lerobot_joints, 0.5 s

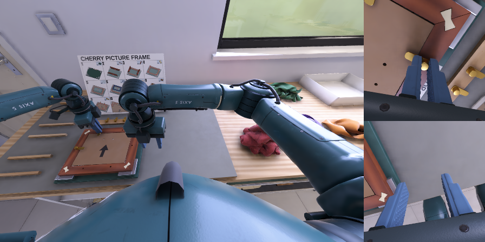R joints 80 1 -84 98 -99 98 101, 343 85 944, 0 0 -100, -9 -100 0, 46. L joints 86 60 -98 92 -93 79 137, 479 351 884, 0 1 -100, 97 25 0, 10. Torso joints 394. Base. Head -4 48. Camera 108 -5 1320, 67 -5 -74, -7 -100 0
{"right_j1.pos": 79.8, "right_j2.pos": 0.6, "right_j3.pos": -83.5, "right_j4.pos": 97.8, "right_j5.pos": -99.1, "right_j6.pos": 97.7, "right_j7.pos": 101.4, "right_grip.pos": 42, "left_j1.pos": 85.9, "left_j2.pos": 60.3, "left_j3.pos": -98.1, "left_j4.pos": 92.0, "left_j5.pos": -92.9, "left_j6.pos": 78.6, "left_j7.pos": 136.8, "left_grip.pos": 9, "t1.pos": 393.6, "forward.pos": 0.0, "left.pos": 0.0, "turn_left.pos": 0.0, "pan.pos": -3.9, "tilt.pos": 47.8}

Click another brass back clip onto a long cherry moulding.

{"right_j1.pos": 79.8, "right_j2.pos": 0.5, "right_j3.pos": -83.6, "right_j4.pos": 97.3, "right_j5.pos": -99.0, "right_j6.pos": 97.7, "right_j7.pos": 101.1, "right_grip.pos": 42, "left_j1.pos": 84.1, "left_j2.pos": 59.5, "left_j3.pos": -98.5, "left_j4.pos": 90.6, "left_j5.pos": -93.5, "left_j6.pos": 76.7, "left_j7.pos": 136.4, "left_grip.pos": 0, "t1.pos": 393.3, "forward.pos": 0.0, "left.pos": -0.1, "turn_left.pos": 0.0, "pan.pos": -3.9, "tilt.pos": 47.8}
